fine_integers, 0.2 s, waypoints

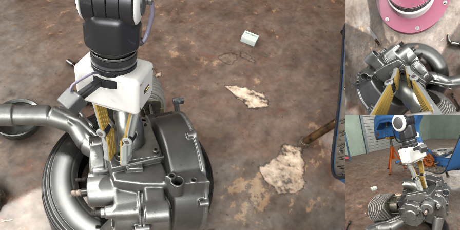R 344 -251 340, -21 -2 -98, 38 92 -10, 18. Camera 24 -275 871, 60 -11 -79, -4 -99 10
34403,-25067,33996,-5779,-28802,909,1799

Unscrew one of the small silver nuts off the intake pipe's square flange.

34569,-24855,33994,-12833,-26697,1608,1857
